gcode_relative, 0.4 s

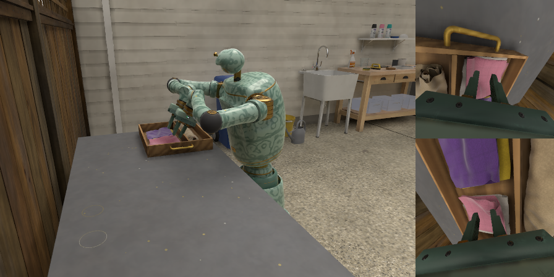R 502 -60 90, 47 8 -88, -88 -1 -47, 25. L 498 54 89, 48 -7 -88, 88 0 48, 24. Base. Camera 796 1441 563, -30 -90 -33, -95 32 0

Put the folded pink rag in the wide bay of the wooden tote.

T1 G91 G1 X16.0 Y-15.7 Z50.4 A-0.2 B5.3 C0.1 S31.5
T2 G91 G1 X15.5 Y16.2 Z49.8 A0.2 B5.3 C0.0 S29.1
